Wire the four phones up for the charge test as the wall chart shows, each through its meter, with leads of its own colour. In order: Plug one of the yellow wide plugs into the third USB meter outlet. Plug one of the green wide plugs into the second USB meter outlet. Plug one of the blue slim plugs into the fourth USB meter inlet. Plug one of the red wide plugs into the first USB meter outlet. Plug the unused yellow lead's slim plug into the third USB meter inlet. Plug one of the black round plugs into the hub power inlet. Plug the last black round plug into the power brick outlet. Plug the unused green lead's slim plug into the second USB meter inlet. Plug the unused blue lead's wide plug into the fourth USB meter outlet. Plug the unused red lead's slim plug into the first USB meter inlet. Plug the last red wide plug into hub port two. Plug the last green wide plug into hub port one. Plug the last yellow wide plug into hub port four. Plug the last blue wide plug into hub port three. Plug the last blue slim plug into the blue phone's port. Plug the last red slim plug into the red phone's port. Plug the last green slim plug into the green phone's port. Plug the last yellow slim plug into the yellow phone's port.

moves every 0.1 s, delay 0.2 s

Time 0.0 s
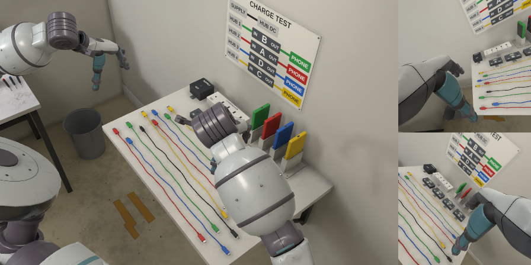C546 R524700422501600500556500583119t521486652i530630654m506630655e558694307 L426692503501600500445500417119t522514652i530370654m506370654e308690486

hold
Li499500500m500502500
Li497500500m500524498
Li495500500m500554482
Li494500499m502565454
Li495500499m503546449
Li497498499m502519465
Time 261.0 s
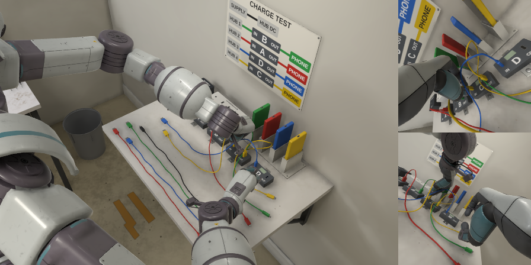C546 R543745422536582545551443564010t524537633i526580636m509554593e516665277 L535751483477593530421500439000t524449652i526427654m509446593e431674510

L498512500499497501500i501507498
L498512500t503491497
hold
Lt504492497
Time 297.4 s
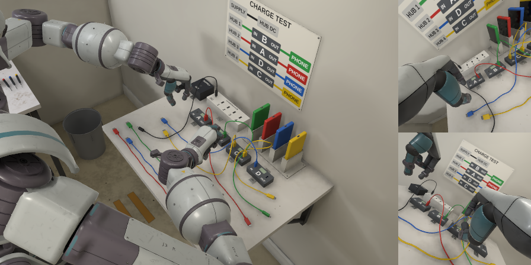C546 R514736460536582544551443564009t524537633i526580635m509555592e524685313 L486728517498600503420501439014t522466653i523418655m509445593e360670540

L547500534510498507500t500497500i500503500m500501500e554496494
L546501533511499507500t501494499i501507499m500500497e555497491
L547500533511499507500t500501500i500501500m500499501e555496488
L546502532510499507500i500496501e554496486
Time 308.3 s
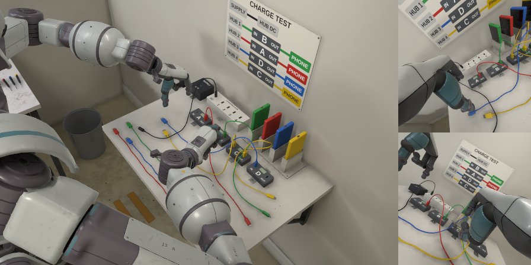C546 R515736460536582544551443564009t524537633i526580635m509555592e524684313 L481728516500600500420501440072t521504654i521377655m509445593e350668540

hold
hold
Rt500499502i500501503
Rt500492510i497511512
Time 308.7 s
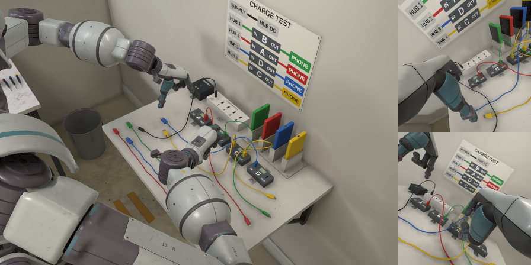C546 R515736460536582544551443564009t524537633i526580635m509555592e524684313 L481728516500600500420501440085t521513652i522371653m509445593e350668540

Rt500474519i496530519
Rt501463517i496541513
Rt499464508i499533504
Rt498476500i500515499
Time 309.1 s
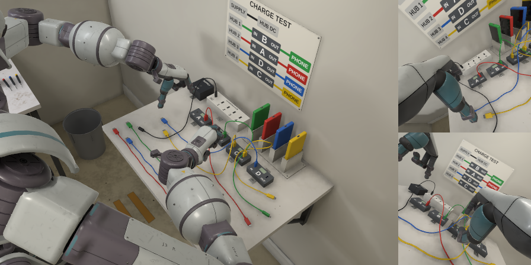C546 R515736460536582544551443564039t524519650i522603653m509555592e524684313 L481728516500600500420501440085t521514652i522371653m509445593e350668540

Rt497489498i500506498
Rt498494498i500503499
Rt499497499
hold
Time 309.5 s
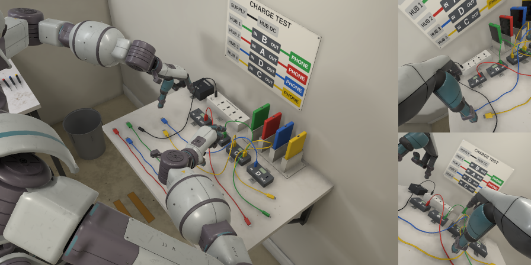C546 R515736460536582544551443564082t522489653i521628653m509555592e524684313 L481728516500600500420501440085t521514652i522371653m509445593e350668540

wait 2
R491498506501498507500t500507501i500491502 L486511499500497500500t500492502i500502501
R482496513502497514500t500511501i500488502 L471521498500495500500t500488502i500505502
R477494517502496518500t500512501i500487501e504497510 L460529498500493500500t500487501i500508501
R476494517502496518500t500511500i500489500e505495510 L457529498500493500500t500488500i500510501
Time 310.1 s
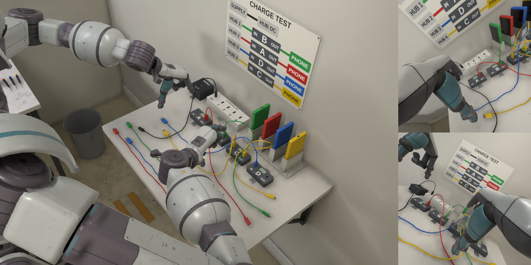C546 R514736461533583545552444564082t522488652i521627653m509555592e524684313 L479729516500600500421501439083t521512652i522371653m509445593e349669540

R477495517502496518500t500511500i500490500e504496510 L456532497500493500500t500490500i500509500
R477496516502496518500t500511500i500490500e503499510 L456532497500492501500t500490500i500507499
R478496516502496518500t500511500i500490500e503499509 L457532497500492501500t500491497i499507499
R478496516503496518500t500511500i500489500e503499509 L458531497500493500500t501490490i500508499
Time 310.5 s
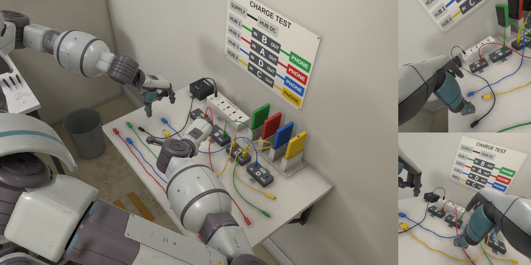C546 R503734468509587549561456566058t522504653i521610654m509555592e526683318 L462741515501600501427501431060t521495653i522385656m509445593e335670537

R478495517503496518500t499511500i500489500 L461528498500493500500t502489483i500509495
R477497516502495518500t500510500i501489500 L467523498500494501500t502492484i501510490
R478497517502495518500t500509500i501490500 L481513498t501494490i502509486
R478498517502496518500t500509500i501490500 Lt501493496i503509486
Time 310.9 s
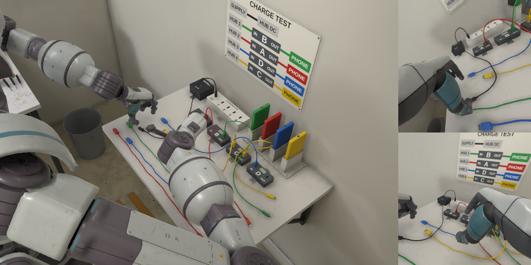C546 R493733475485584552567470568037t522518653i521596655m509555592e527683322 L445753514500600501435501424039t523481643i522396653m509445593e323670534

R478498517503496518500t500509500i501490500e500504513 Lt500491499i502508491
R478499516503496518500t500509500i500496500e500503513 Lt500491499i501509496
R477500516502496518500t501500500 Lt500495500i501510499
R476500517502496518500t500502499i500496499 Li501510500
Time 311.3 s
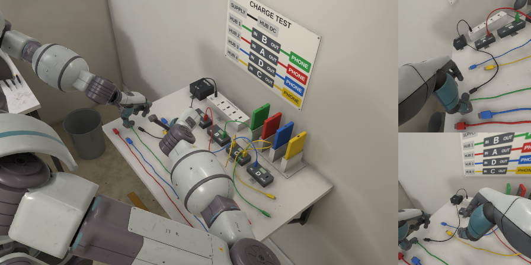C546 R482731482461576552568486572020t521529653i523583655m509555592e527685327 L440757514500600501437500422024t524471633i525409636m509445593e320669534

R477501517502496517500t499500500i500499500 Lt500496500i500505500
R479501515503496516500t499504500i500498500 Lt500503500i500501500
R487501509502498511500i500500501 Lt500500499i500503499m500500498
Rt500503500i500498500 Lt500501500i500502500m500501500
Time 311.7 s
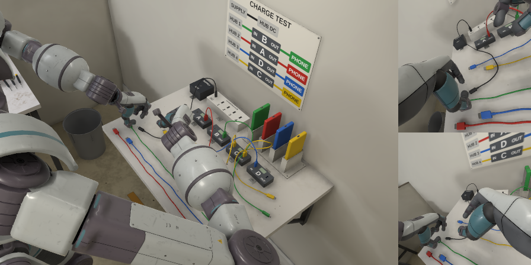C546 R472731489441562551566500575014t521533653i523580654m509555592e526687334 L440757514500600501437500422012t524465633i526421635m509445593e320670534

Rt501508498i501492498m500500497 L500500500t500496500
Rt500499500i500499500m499500500 Lt500496500m500500501
R500500500t500499501i500503501 Lt500498499i500502499
Rm500500502 Lt501496498i501505498m500500497
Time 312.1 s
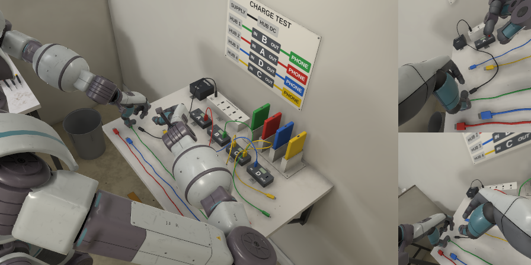C546 R468731491434555551564505577008t521537653i524577654m509555592e525689335 L440757514500600501437500422011t524465633i526422635m509446593e320669534

Lt500499500i500499500m499500500
Lt500499500i500501500m499500500
R500501501 L500502500t500500501i500497501m500500502
R496507504500499500500 L499511500500498499500e503503500
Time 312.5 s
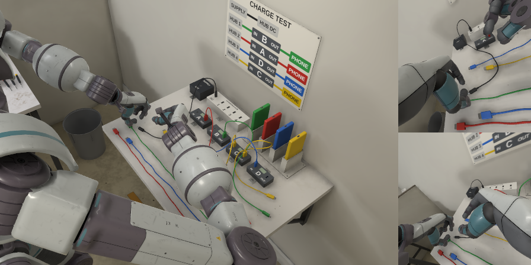C546 R468731491434555551564505576010t521536653i524580655m509555593e525689335 L440757514500600501437500422006t524461632i527424635m508446592e320669534

R493513508500498499500e499503512 L499521500500496499500
R491517510500497499500 L499524500
R492515511 L500520501
R494511506500498500500 L500516500
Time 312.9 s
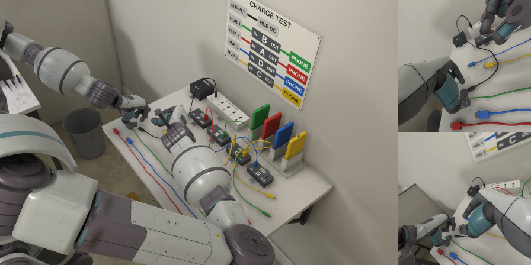C546 R466735493434556550563505578010t521536653i524580655m509555593e525690338 L440762514500600501440501420007t524461633i527422635m508446593e321671533

L500511499
L500505499500500500500
hold
L500501500
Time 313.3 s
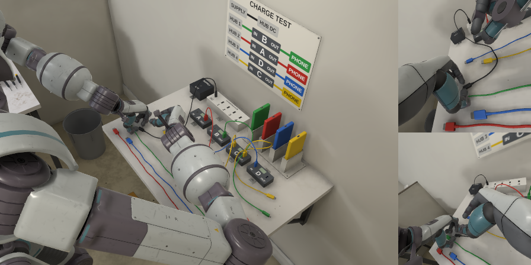C546 R464738495433555549561504579010t521536653i524580655m509555593e524691342 L440768514500600501440501420007t524461633i527422635m508446593e322674532

hold
hold
hold
Lt500496500i500503500
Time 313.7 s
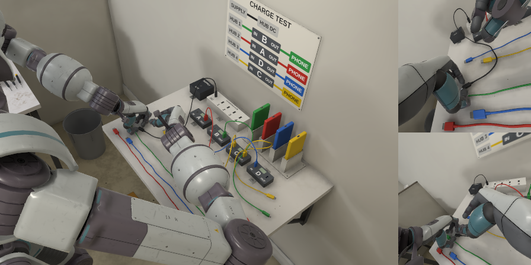C546 R464738495433556549561505579010t521536653i524580655m509555593e524691341 L440769514500600500440500420007t524461633i527422635m508446593e322675532

Lt500495500i500504500
Lt500495500i500505500
Li500505500
Lt500498500i501505500
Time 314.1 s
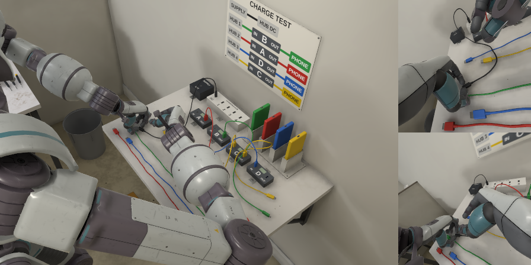C546 R464738495433556549561505579010t521536653i524580655m509555593e524691341 L440769514500600500440500420001t524457633i527425635m508446593e322675532

Lt500502500i500500499
Lt500499498i500502498m500500498
Lt501495497i501505497m500501496
Lt501493496i501506497
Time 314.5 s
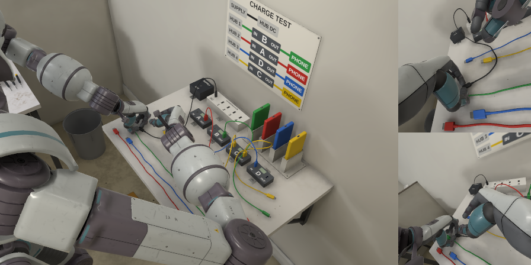C546 R464738495433556549561505579010t521536653i524580655m509555593e524691341 L440769514500600500440500420000t524457633i527428634m508446593e322675532

Lt501494498m500500496
L500497500t500493498i501507498m500500496
L500493500m500500496
L500489500498500497500i501507497m500500496
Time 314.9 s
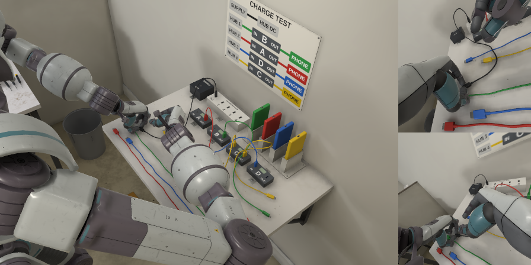C546 R464738495433556549561505579010t521536653i524580655m509555593e524691341 L440769514500600500440500420000t525456632i527429634m509446588e322675532

L501488499494500492500t501492497i501508496m500500496
R494508504 L500488499491500489500
R484521512 L500488499490500487500i502508496m500500497
R477530516 L501488499490500486500
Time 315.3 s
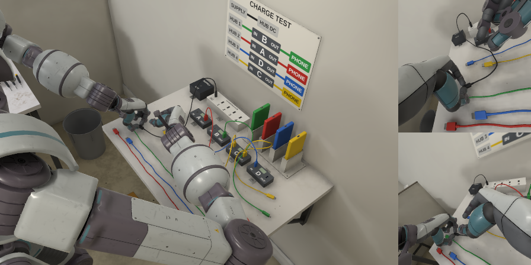C546 R464738495433556549561504579010t521536653i524580655m509555593e524691341 L441764513507600495440500420000t524455633i527429636m509446583e319672532

R477530517 L501488500489500486500m500499498
R485521512 L501490500491500489500
R493510506 L501495499495500494500m500498498
hold
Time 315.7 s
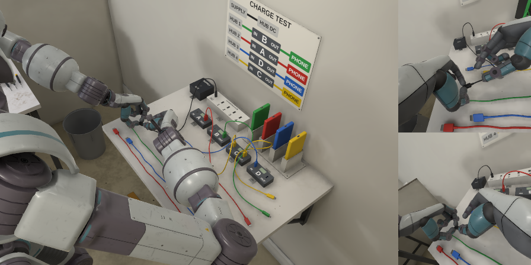C546 R456749501432556548560505580010t521536653i524580655m509555593e518701347 L442759512525595482440500420000t524455633i528429636m509446580e311665531

L501500500
R500501499
hold
hold
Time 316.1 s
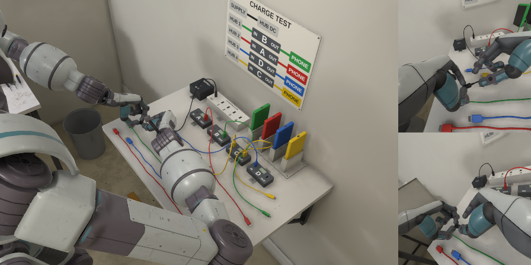C546 R455750502433556549561505579010t521536653i524580655m509555593e515704349 L442759512527594480440500420000t524455633i528429636m509444578e308663531

hold
hold
R493503502497505495500e490512503
R486505504494510491500e480523508
R481507506494510492500
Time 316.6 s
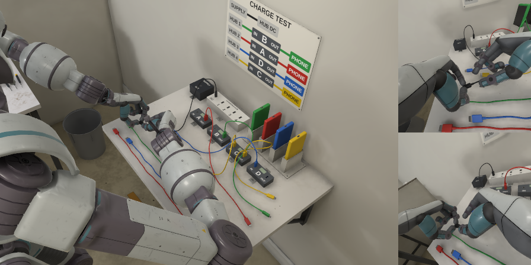C546 R455751502433556549561504579010t521536654i524580655m509555593e514705349 L442759512528594480440500420000t524455633i528429636m509444578e308663531

R485508508496506494500
R489509508498503497500
R493508506
hold
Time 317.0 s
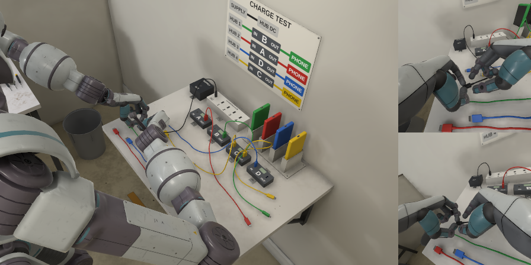C546 R449754504444565551570504572010t521536654i524580655m509555593e508712352 L442759512528594480440500420000t524455633i528429636m509444578e308663531

R499501501
hold
Lt503493497
hold
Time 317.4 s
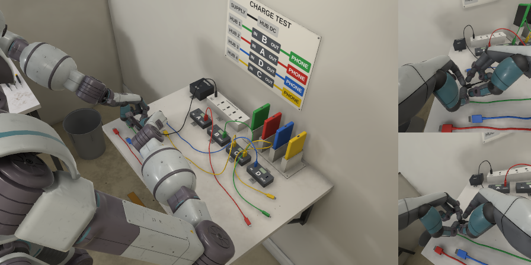C546 R448756506445566551570503571010t521536654i524580655m509555593e506714354 L442759512528594480440500420000t524455633i528429636m509444578e308663531

hold
hold
hold
hold
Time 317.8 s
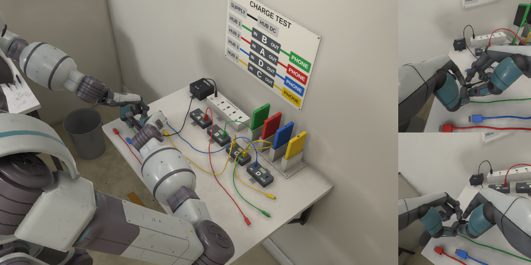C546 R448756506445566551570503571010t521536654i524580655m509555593e506714354 L442759512528594480440500420000t525455633i528429636m509444578e308663531

hold
Rt500505500i500496500
Rt500507500i500494500
Ri500494500
Rt500506500i501494500
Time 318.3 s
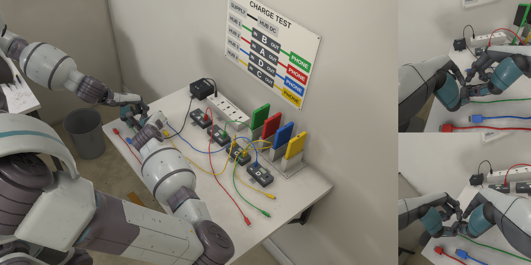C546 R448756506445566551570503571009t521537654i524579655m509555593e506714354 L442759512528594480440500420000t525455633i528430636m509444578e308663531

Rt500505500i501494500
Rt500506500i501493500
Rt500501499i501492499
Rt501505498i501494498m500500499
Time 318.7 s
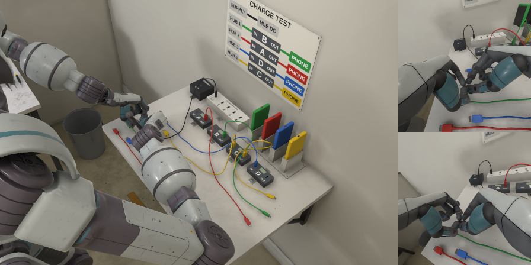C546 R448756506445566551570503571000t521544654i524572656m509555593e506714354 L442759512528594480440500420000t526455633i528430636m509444578e308663531

Rt501508497i501492497m500500497
Rt501509498i501493497m500499496
Rt501508498i501493498m500500496
Rt501508498i501492498m500500496
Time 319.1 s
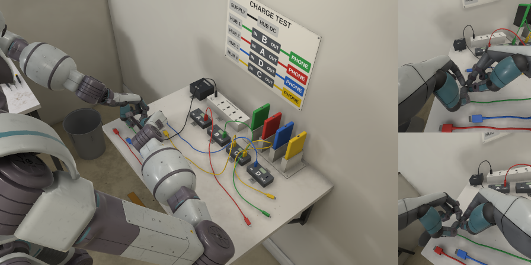C546 R448756506445566551570503571000t521549652i525566655m509555592e506714354 L442759512528594480440500420000t526455633i528430636m509444578e308663531

Rt501509497i502491497m500500496
Rt501510497i502490496m500500496
Rt501511497i502490496m500500496
R499500501t501508497i501492497m500500498
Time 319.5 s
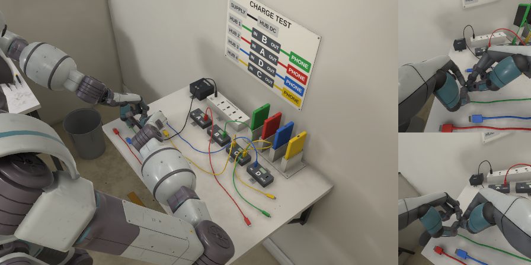C546 R448756506445566551570503571000t521550653i525565655m509554585e506714354 L442759512528594480440500420000t526455633i528430635m509444578e308663531

Rt501499499i500501499m500500504
Rt500489500i498511500m500500508
Rt500486501i498514501m500501508
R500500500t500488501i498513501m500500506
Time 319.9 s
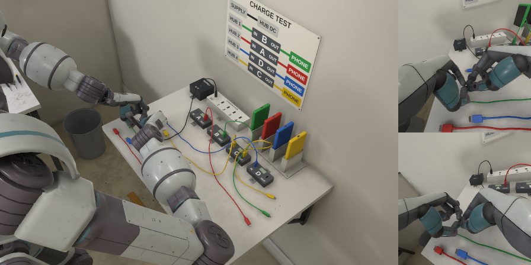C546 R448756506445566551570503571000t521550652i525566654m509554584e506714354 L442759512528594480440500420000t526455633i528430636m509444578e308663531

Rt500493501i499509501m500500502
Rt501496500i500503500m500500501
Ri500499500
hold
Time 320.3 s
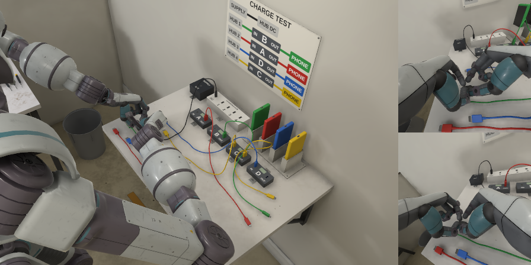C546 R448756506445566551570503571010t521537653i523580655m509554593e506714354 L442759512528594480440500420000t526455633i528430636m509444578e308663531

Ri500499500
Rt500501501
hold
R503497497t500501500
R508490493t500501500
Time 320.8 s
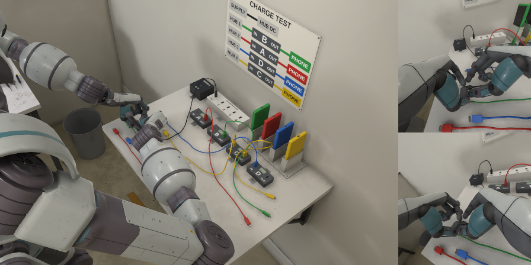C546 R448756506445566551570503571012t521535653i523580655m509555593e506714354 L442759512528594480440500420000t526455633i528430636m509444578e308663531

R512485489
R513483488
R511488490e512488491
R506493496
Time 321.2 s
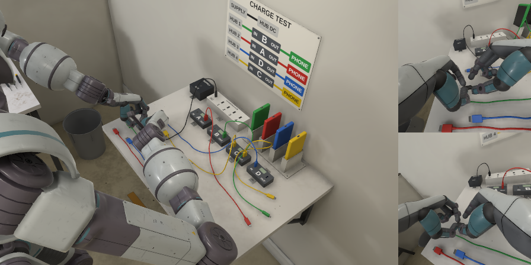C546 R451752503445566551571503571011t522536654i523580655m509555593e509711350 L442759512528594480440500420000t526455633i528430636m509444578e308663531

hold
hold
R499500500
hold
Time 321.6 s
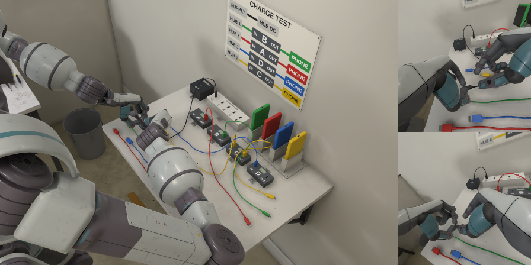C546 R453749501445566551570503571011t522536654i523580655m509555593e511709349 L442759512528594480440500420000t526455633i528430636m509444578e308663531

hold
hold
R500506501505499505500
R499512501509499510500
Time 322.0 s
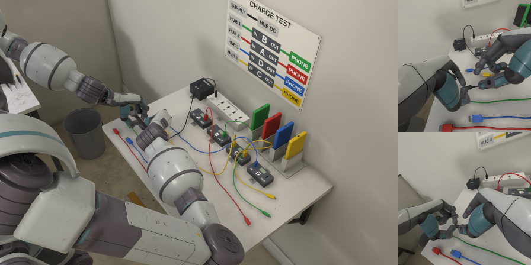C546 R453749501445566551570503571011t522536654i523580655m509555593e511709349 L442759512528594480440500420000t526455633i528430636m509444578e308663531

R499517500511499512500
R498514501513499512500
R498515502513499512500
R496515503512499512500
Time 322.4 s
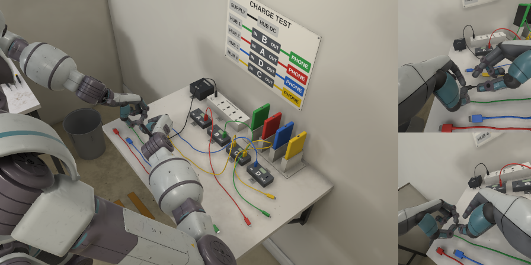C546 R452754502436550558568503573011t522536654i523580655m509555593e504717342 L442759512528594480440500420000t526455633i528430636m509444578e308663531

R494512506508500508500
R492511507503500504500 L500500500
R492507507
R493504506
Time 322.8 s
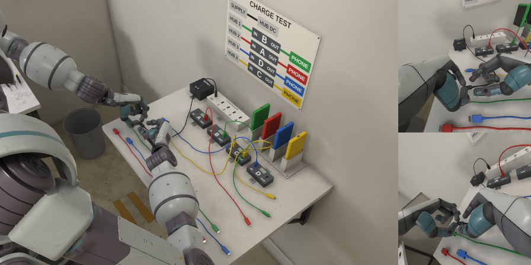C546 R449758504430535562567503574011t522536654i523580655m509555593e496724341 L442759512528594480440500420000t526455633i528430636m509444578e308663531

hold
hold
hold
hold
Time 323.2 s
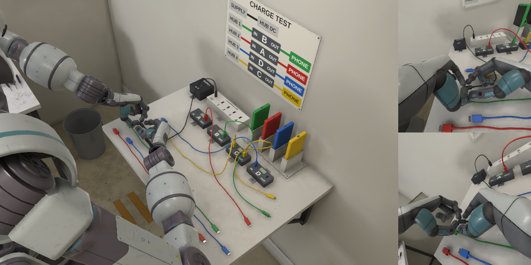C546 R448759505430535562567503574011t522536654i523580655m509555593e494726342 L442759512528594480440500420000t526455633i528430636m509444578e308663531

hold
R500501501502498499500t500505500i501496500
R501502501503496498500t500506500i501494500
Rt500506500i501494500
Rt500506500i500494500
Rt499506500i500494500
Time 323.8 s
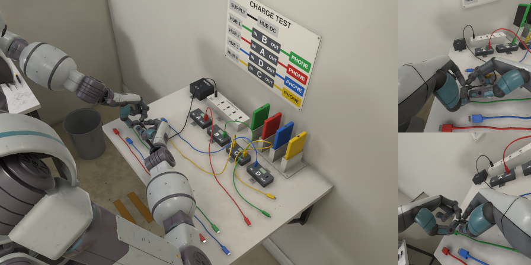C546 R448760505429535561565501576005t522540654i524577655m509555593e495725343 L442759512528594480440500420000t526455633i528430636m509444578e308663531

Rt500506500i500499500
Rt500504498i501495498
Rt501509496i502490496m500500497
Rt502513495i503484495m500499496
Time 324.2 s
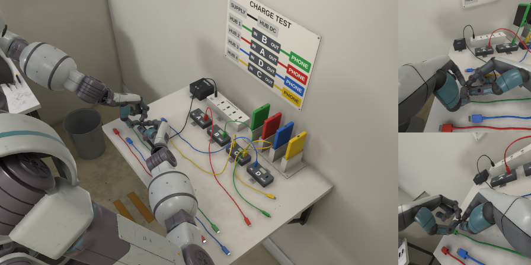C546 R448760505428535560564500576000t521545654i524573656m509555593e496724343 L442759512528594480440500420000t526455633i528430636m509444578e308663531

Rt501514495m500499496
Ri502485495m500500496
Rm500500496
Rt502513496m500500496
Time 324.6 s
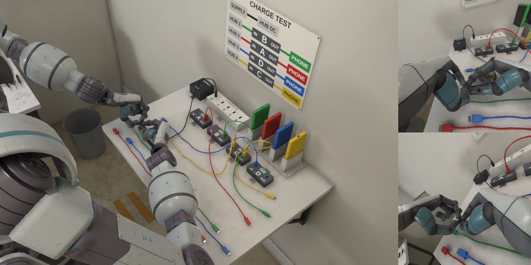C546 R448760505428535560564500576000t522546653i525572655m509554589e495724343 L442759512528594480440500420000t526456633i528430635m509444578e308663531

Rm500500496
Rt505513496
Rt507513496
hold
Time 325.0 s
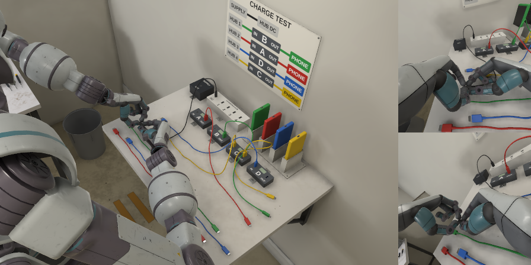C546 R448760505428535560565500576000t521546653i524571655m509554584e495724343 L442759512528594480440500420000t526456634i528430635m509444578e308663531

Rt506513496
hold
hold
hold
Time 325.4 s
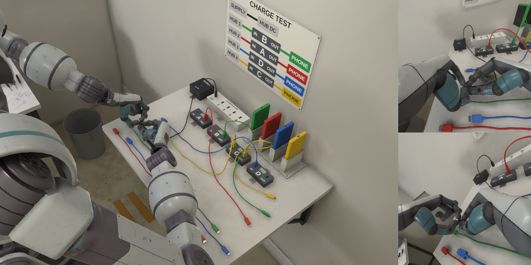C546 R448760505428535560564500576000t524545653i524571655m509554583e495724343 L442759512528594480440500420000t526455633i528430636m509444578e308663531

hold
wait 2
Lt500496499i500504498
Lt499500500i500501500
Lt500501500i500499500
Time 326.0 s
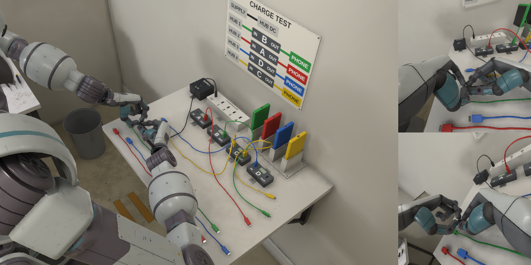C546 R448760505428535560564500576000t525545653i524571655m509554583e495724343 L442759512528594480440500420000t526455633i528430636m509444578e308663531

hold
L500500500t500502500i500498500
Lt500502500i500498500
Lt500505500i499494500m500500501
